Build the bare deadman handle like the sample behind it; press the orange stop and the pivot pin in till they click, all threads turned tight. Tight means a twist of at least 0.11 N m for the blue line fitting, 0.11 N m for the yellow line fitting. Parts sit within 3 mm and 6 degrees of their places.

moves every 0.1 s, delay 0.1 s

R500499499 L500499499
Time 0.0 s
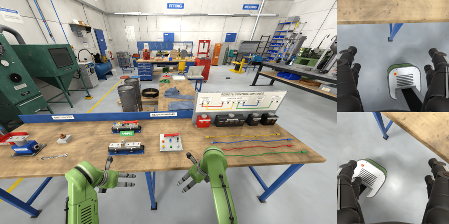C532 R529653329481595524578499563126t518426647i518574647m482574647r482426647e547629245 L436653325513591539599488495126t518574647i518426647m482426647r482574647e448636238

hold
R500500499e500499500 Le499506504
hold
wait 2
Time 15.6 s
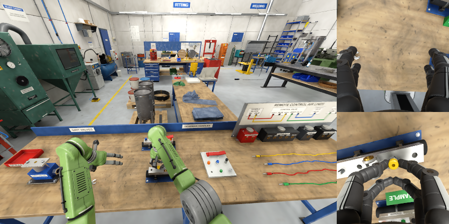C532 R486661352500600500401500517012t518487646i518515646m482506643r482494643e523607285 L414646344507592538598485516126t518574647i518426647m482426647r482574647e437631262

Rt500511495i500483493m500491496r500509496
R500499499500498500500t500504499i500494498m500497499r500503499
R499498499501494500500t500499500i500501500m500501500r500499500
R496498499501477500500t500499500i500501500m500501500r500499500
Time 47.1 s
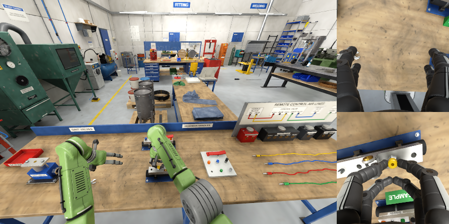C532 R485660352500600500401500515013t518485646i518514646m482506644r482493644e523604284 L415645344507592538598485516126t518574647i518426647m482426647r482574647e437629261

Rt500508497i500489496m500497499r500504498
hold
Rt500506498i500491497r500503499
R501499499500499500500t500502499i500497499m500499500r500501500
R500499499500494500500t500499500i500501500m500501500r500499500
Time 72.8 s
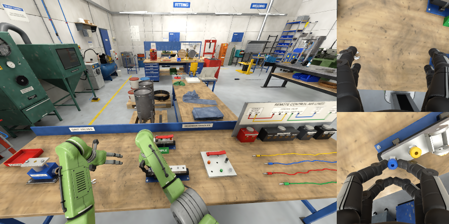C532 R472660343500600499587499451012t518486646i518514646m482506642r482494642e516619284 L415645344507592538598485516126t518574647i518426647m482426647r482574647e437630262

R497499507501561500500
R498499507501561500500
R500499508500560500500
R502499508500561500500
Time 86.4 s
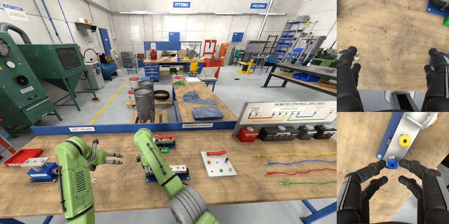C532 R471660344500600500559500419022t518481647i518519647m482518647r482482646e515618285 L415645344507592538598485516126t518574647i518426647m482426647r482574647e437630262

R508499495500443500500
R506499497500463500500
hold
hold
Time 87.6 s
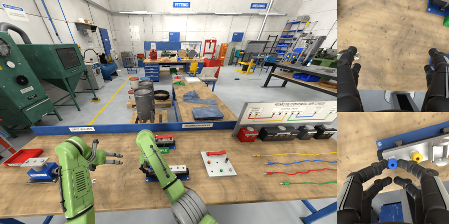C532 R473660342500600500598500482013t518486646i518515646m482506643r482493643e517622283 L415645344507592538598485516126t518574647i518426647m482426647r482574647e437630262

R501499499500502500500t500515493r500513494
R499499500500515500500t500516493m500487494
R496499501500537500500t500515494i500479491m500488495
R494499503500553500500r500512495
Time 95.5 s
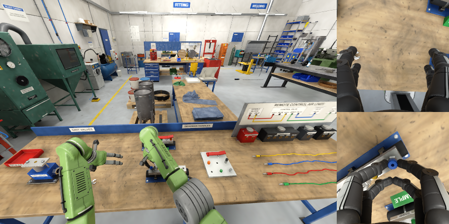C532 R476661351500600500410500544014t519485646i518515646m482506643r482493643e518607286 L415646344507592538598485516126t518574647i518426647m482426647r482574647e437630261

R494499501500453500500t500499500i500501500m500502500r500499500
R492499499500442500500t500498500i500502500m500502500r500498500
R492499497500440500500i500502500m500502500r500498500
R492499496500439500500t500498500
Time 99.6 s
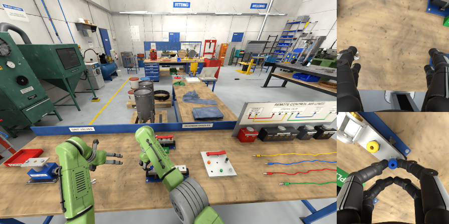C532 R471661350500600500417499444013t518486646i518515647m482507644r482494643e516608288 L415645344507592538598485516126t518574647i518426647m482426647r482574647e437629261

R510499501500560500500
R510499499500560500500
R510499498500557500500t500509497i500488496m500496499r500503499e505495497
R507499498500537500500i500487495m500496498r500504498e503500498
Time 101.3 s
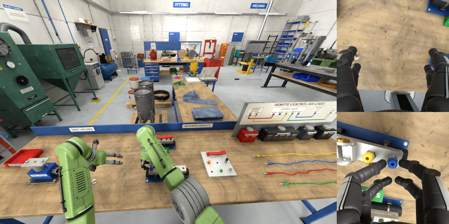C532 R472661351500600500408500460022t518481647i518519647m482512644r482490644e516609288 L415645344507592538598485516126t518574647i518426647m482426647r482574647e437630261

R496499493500445501500m500505501r500494502
R497499491500444500500
R498499491500445500500
R500500491500445500500
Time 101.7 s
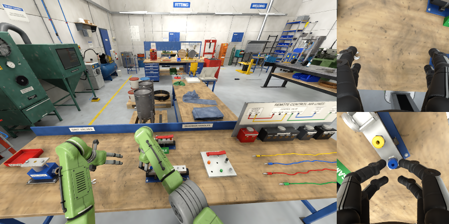C532 R470661348500600500463500407022t518481647i518519647m482517646r482482646e514613287 L415645344507592538598485516126t518574647i518426647m482426647r482574647e437630261

R502500491500445500500m500501501
R504500491500444500500
R505499491500445500500m500501500
R506500492500445500500
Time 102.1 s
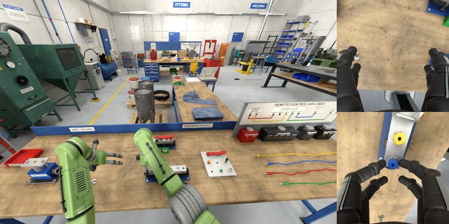C532 R470661345500600500539500408022t518481647i518519647m482519647r482482646e515617285 L415645344507592538598485516126t518574647i518426647m482426647r482574647e437630262

R506499493500448500500
R505499496500466500500
R503499498500486500500
Rr500499500
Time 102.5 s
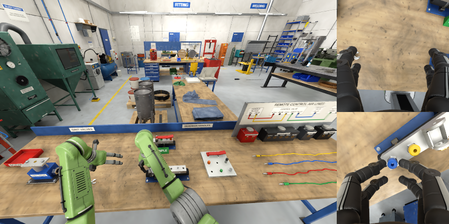C532 R472661343500600500588500453022t518481647i518519647m482519646r482482646e516621284 L415645344507592538598485516126t518574647i518426647m482426647r482574647e437630262

hold
Rt500504500i500497500m500498500r500502500
Rt500506500i500495500m500496500r500504500
Rt500506500i500495500m500496500r500504500
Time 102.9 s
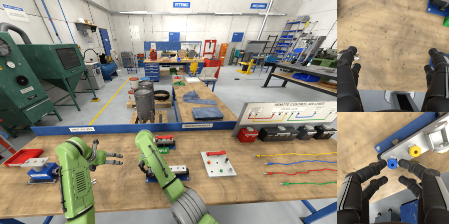C532 R472661343500600500589500455018t518483647i518517647m482518646r482482646e516621284 L415645344507592538598485516126t518574647i518426647m482426647r482574647e437630262

Rt500501500i500496500m500495500r500504500
Rt500503499i500497499m500499500r500501500
Rt500514494i500482492m500485494r500515494
Rt500523488i500470483m500473485r500527485
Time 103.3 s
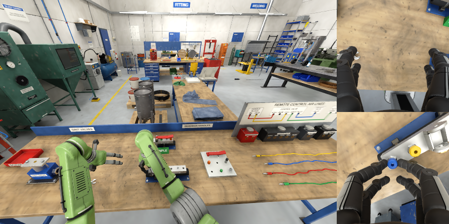C532 R472661343500600500589500454014t518485647i518515647m482514646r482486646e516621284 L415645344507592538598485516126t518574647i518426647m482426647r482574647e437630262

R501499499500501500500t500525487i500468481m500473484r500527484
R500499500500506500500t500521489i500471484m500482490r500518490
R498499501500524500500t500520491i500472486m500484492r500516492
R496498503500543500500i500473486m500485492
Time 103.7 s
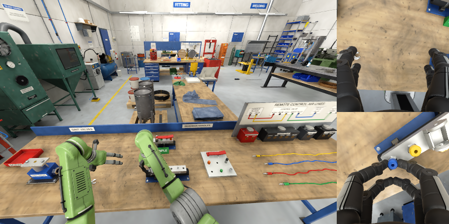C532 R471661343500600499582499443011t518487646i518514646m482505642r482495642e516620284 L415645344507592538598485516126t518574647i518426647m482426647r482574647e437630262

R496498505501554500500r500515492
R497499506501556500500t500519491i500474487m500485492
R499499507501556500500i500475488m500486493r500514493e498490505
R500498508500556500500t500518492m500487494r500513494e498491507
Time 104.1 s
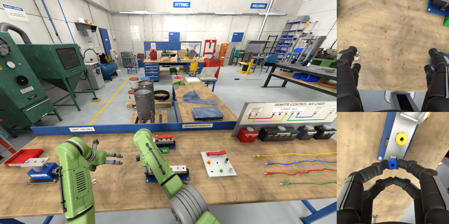C532 R470661346500600500519500402012t518486647i518514646m482505643r482495642e515615285 L415645344507592538598485516126t518574647i518426647m482426647r482574647e437630261

R502498508500557500500t501517492i500476489m500488494r500512494
R503499507500555500500i500477489
R504499506501548500500t501516492m500489494r500511494
R504498504501540500500t501516493i500478490m500489495
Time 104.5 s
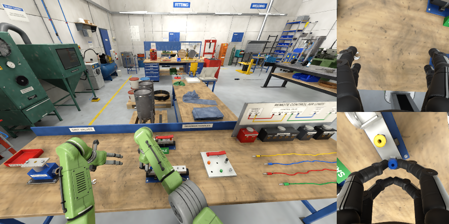C532 R470661349500600499447500415012t518487646i518514646m482506643r482495643e514612287 L415646344507592538598485516126t518574647i518426647m482426647r482574647e437630261

R504498503501531500500
R503498502500525501500
R502499502500519501500
R501499502500515500500t501515493m500490495r500510495
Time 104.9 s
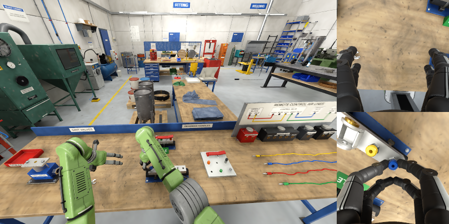C532 R471661350500600500419500441012t518487646i518514646m482506643r482495643e515610288 L414646344507592538598485516126t518574647i518426647m482426647r482574647e437630262

R500499501500509500500
Ri499479490
hold
hold
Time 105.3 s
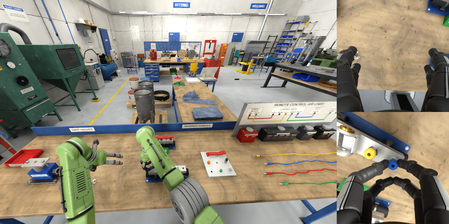C532 R472661351500600499415500448012t518486646i518514647m482506643r482494643e515609288 L414646344507592538598486516126t518574647i518426647m482426647r482574647e437630262

Rt500507497i500489496m500495498r500505498
Rt499500500i500499500m500499500r500501500
Rt500499500i500501500m500501500r500499500
R500499500t500499500i500501500m500501500r500499500
Rt500499500i500502500m500502500r500498500
Rt500498500i500502500m500503500r500498500
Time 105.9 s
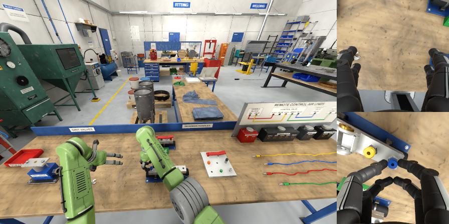C532 R471661351500600499415500448017t518484647i518517647m482508644r482492643e515609288 L415646344507592538598485516126t518574647i518426647m482426647r482574647e437630261

Rt500497500i500503500m500503500r500497500
Rt500498499m500504500r500496500
Rm500506502r500494502
Rm500506503r500493503
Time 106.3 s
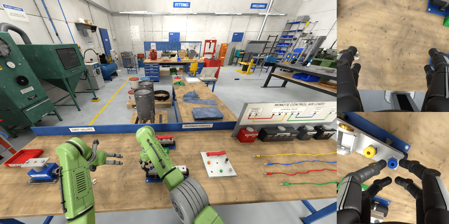C532 R471661351500600500415500447022t518481646i518519647m482512644r482488644e515609288 L415646344507592538598485516126t518574647i518426647m482426647r482574647e437630261

R501495499m500506502r500494502
R502487499m500504501r500496501
R507479499501502500500r500497501
R517475500502505501500
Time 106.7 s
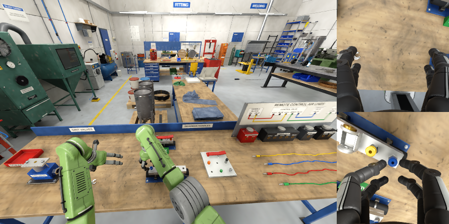C532 R472658351500600500415500447022t518481646i518520647m482518646r482483646e515608288 L415646344507592538598485516126t518574647i518426647m482426647r482574647e437630261

R532476501503509502500
R549479502504514502500
R559484501505517502500
R564487502506519502500e532510480
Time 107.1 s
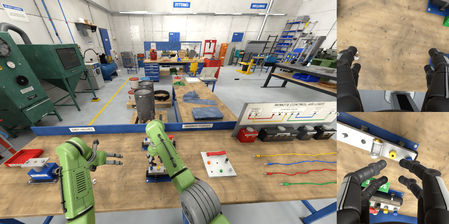C532 R486649352498600505408500461022t518481646i518520647m482518646r482481647e523606284 L415646344508592538598485516126t518574647i518426647m482426647r482574647e437630261

R566491502506519502500
R566495502506520501500
R565497502507520500500
R566500501507520500500
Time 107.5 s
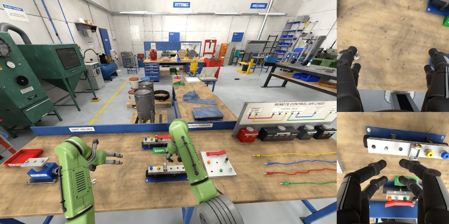C532 R515645353498599517400499491022t518481646i518520647m482518646r482481647e538610273 L414645344507592538598485516126t518574647i518426647m482426647r482574647e437630262

R565501501507520499500
R565503501507520499500
R564505501507519498500
R565508500507519498500
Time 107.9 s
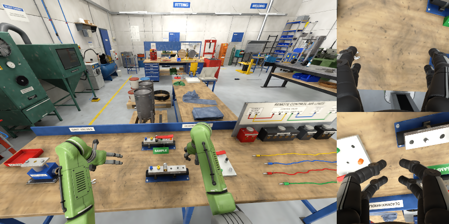C532 R539646354503597525401499515022t518481646i518520647m482518646r482481647e544614268 L414645344507592538598485516126t518574647i518426647m482426647r482574647e437630262

R564511500506520497500
R562514500506520497500
R560519500507519497500
R559524500506518496500
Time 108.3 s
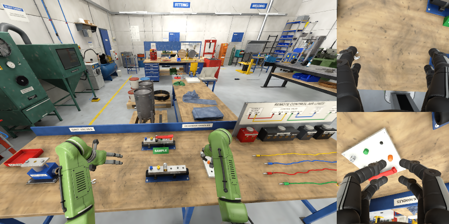C532 R568652354515594532410499544022t518481646i518520647m482519646r482481647e550621263 L414645344507592538598485516126t518574647i518426647m482426647r482574647e437630262

R552529500505516496500
R540533500504513497500
R526532500503508497500
R513525500502504498500
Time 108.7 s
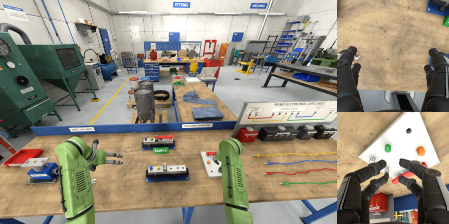C532 R584663354523591533419499559022t518481646i518520647m482519646r482481647e552625262 L414645344507592538598486516126t518574647i518426647m482426647r482574647e437630262

R505516500
R501507499
hold
hold
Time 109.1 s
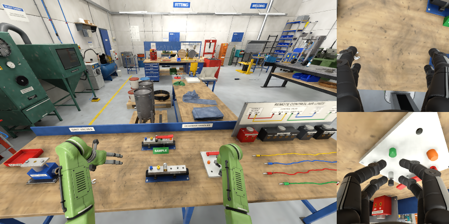C532 R587668355525591533421500561022t518481646i518520647m482519646r482481647e552628261 L414645344507592538598486516126t518574647i518426647m482426647r482574647e437630262

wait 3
R499500499
hold
R499500499
hold
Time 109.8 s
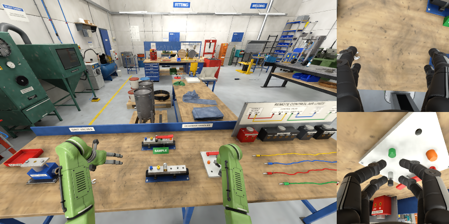C532 R586668355525591534421500561022t518481646i518520647m482519646r482481647e552629261 L414645344507592538598486516126t518574647i518426647m482426647r482574647e437630262

hold
R500506499t500497501i500502500m500503501r500497500
R501513499
R501517499m500502500r500498500
R501514499
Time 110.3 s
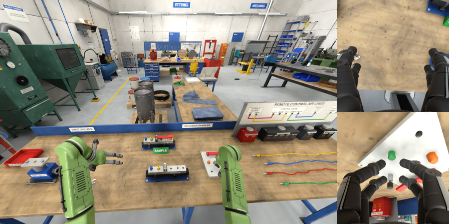C532 R586672355525591533421500561026t518479647i518521647m482521647r482479647e552630260 L414645344507592538598486516126t518574647i518426647m482426647r482574647e437630262

R500508499
hold
hold
R500501499500501500500t501504500i500497500m500497500r500503500
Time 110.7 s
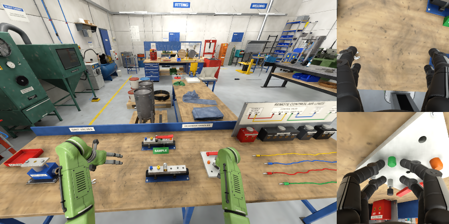C532 R586675355525591534421500561027t518479647i518521647m482521646r482479647e552631260 L414645344507592538598486516126t518574647i518426647m482426647r482574647e437630262

Rt501506500i500495500m500495500r500505500
Rt500506500i500495500r500505500
Rt500506500i500495500m500495500r500506500
Rt500505500i500495500m500495500r500505500
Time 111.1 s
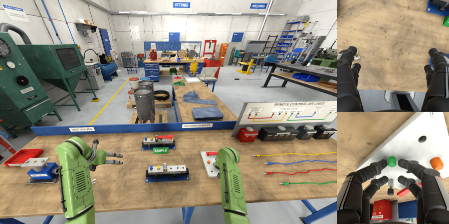C532 R586675355526591533421500561016t518485647i518516647m482516647r482484647e552631260 L414645344507592538598486516126t518574647i518426647m482426647r482574647e437630262

Rt500504499i500495499m500496499r500505499
Rt500508497i500490496m500491497r500509496
Rt500512495i500484493m500486494r500514494
Rt500511495i500485494m500489495r500511495
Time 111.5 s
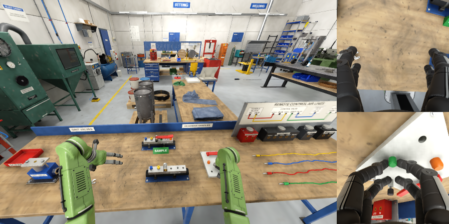C532 R586675355526591533421500561011t518487647i518514646m482509645r482492645e552631260 L414645344507592538598486516126t518574647i518426647m482426647r482574647e437630262

Rt501512496i500484494m500492497r500508497
R500499499t501511496i500485494m500493497
R500494499r500507497
R499486499t500510496i500487495m500495498r500505498
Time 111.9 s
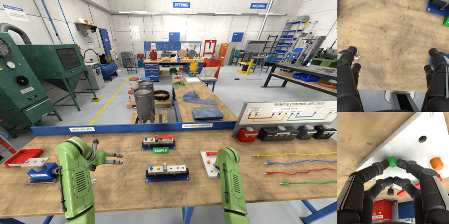C532 R586674355526591533421500561010t519487647i518513646m482506644r482494644e552630260 L414645344507592538598486516126t518574647i518426647m482426647r482574647e437630262

R497477499t500506497i500492497m500499500r500500501
R492471498500502500500t500504498i500495498m500502501r500497501
R481466497500505500500
R468464497500508500500r500499500
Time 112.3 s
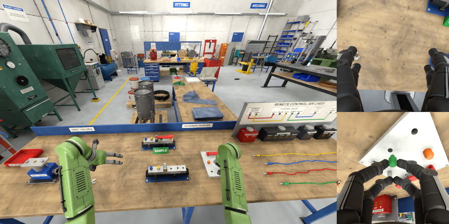C532 R584665354527591533422500563012t518487647i518514646m482508645r482492645e551628260 L414645344507592538598486516126t518574647i518426647m482426647r482574647e437630262

R455467497500511500500t500506498i500492497m500499499r500501499e489490506
R447473496500513500500t500507497i500490496m500497498r500504498e487494510
R442480496500514500500t500509497i500488496m500495498r500506498e485494512
R441484496500515500500t500510496i500486495m500493497r500507497e483492514
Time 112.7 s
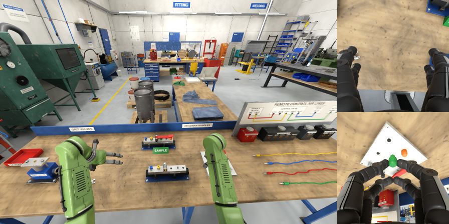C532 R563652353533590528435500576011t518487647i518514646m482507644r482494644e546623264 L414645344507592538598486516126t518574647i518426647m482426647r482574647e437630262

R440490495499516501500t500512495i500483493m500491496r500509496e481491517
R439493494499516501500t500511496i500484494m500493497r500507497e479487517 Le500501500
R439496495500515500500t500510496i500486495m500494498r500506498
R438499495500515500500t500509496i500487495m500495498r500505498
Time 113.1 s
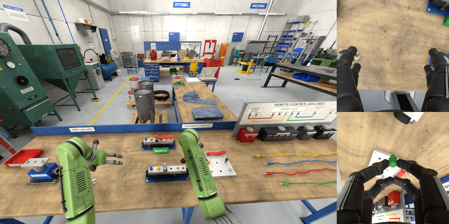C532 R538649351538590520453500588010t518487647i518514646m482506644r482494644e538619270 L414646344507592538598486516126t518574647i518426647m482426647r482574647e437631262

R440503494500515501500t500508497i500488496m500497499r500504499
R442506495500515501500t500507497i501490496m500498499r500502499
R449511495500513501500t500506498i501491497m500499500
R459514496500511501500i501492497m500499500r500500499
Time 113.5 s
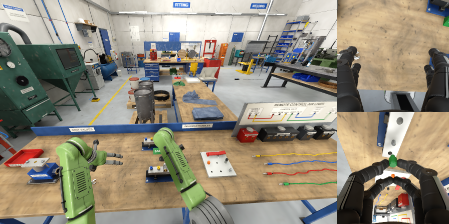C532 R517651350542590513470500595011t518487647i518514647m482507644r482494644e530612275 L414646344507592538598486516126t518574647i518426647m482426647r482574647e437631262

R474515497500507501500t500505498i501492497m500501500
R486513498i501493498r500499500
R496508498500501501500t500504498i501494498m500501500r500499501
Ri501494498
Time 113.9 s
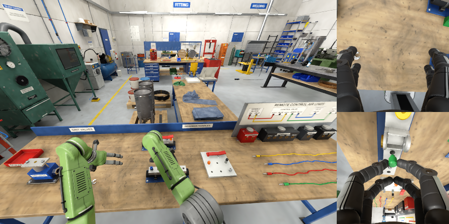C532 R507657349542590509478501598011t518487647i518514647m482508644r482493644e523609279 L415646344507592538598485516126t518574647i518426647m482426647r482574647e437631262

Ri501494498
R501500499i501494498
hold
Rt500505498i501493497
Ri501493497
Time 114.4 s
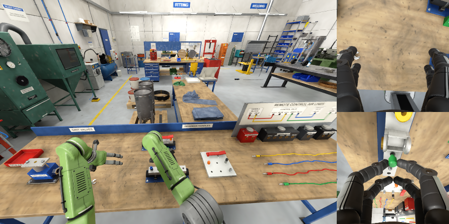C532 R507657349542590509479500598012t518486647i518514647m482508644r482492645e523609279 L415646344507592538598485516126t518574647i518426647m482426647r482574647e437631262

R502499499i501493497
Ri501493498r500501499
Rt500506498i501493498m500499500
Ri501493498
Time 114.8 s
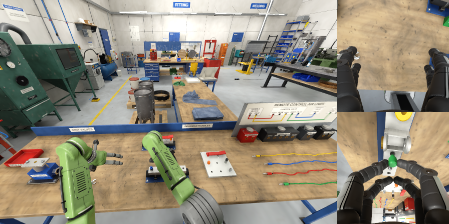C532 R507657349542590509479500598012t518487647i518514647m482508644r482492644e523609279 L414646344507592538598485516126t518574647i518426647m482426647r482574647e437631262

Ri501492497r500501500
R501501499501500501500t500505498i501492497
R501502499i501493497
R502503499i501493498m500501500r500499500
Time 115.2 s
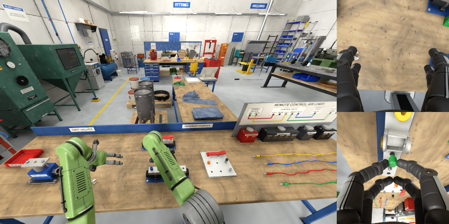C532 R507658349541591509479500598011t518487647i518514647m482508645r482493644e523610279 L415646344507592538598485516126t518574647i518426647m482426647r482574647e437631262

R502504499501500500500i501494498
R502505498i501494498
R501505498i501493498
R500505499i501492497m500499500r500501500
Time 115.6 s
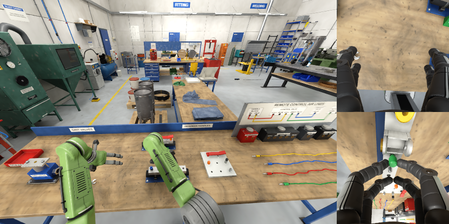C532 R507660349541590510479499598011t518487647i518514647m482509645r482492644e524611278 L415646344507592538598485516126t518574647i518426647m482426647r482574647e437631262

R500506499i502491497m500498499r500502499
R501506499t500507498i502489496m500496499r500504499
Rt500508497i502488495m500495498r500505498
Rt500510496i502486494m500494497r500506497
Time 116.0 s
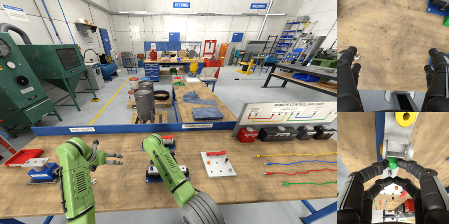C532 R507661349541591510479499598011t518487647i518514646m482507644r482493644e524612278 L415646344507592538598485516126t518574647i518426647m482426647r482574647e437631262

Ri502486495m500494497r500507497
Ri502485494m500493497
Rt500505499i501492498m500497499r500503499
Rt500499500i500499500m500500501r500499500
